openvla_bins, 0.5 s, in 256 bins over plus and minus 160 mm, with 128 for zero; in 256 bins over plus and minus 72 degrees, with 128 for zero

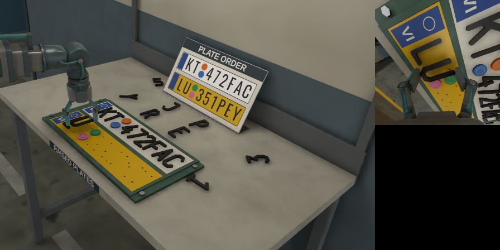R -353 -15 1297, -7 86 51, 92 -14 37, 77. Camera 710, 7 -86 -51

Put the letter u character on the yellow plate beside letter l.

129 135 126 128 128 128 178
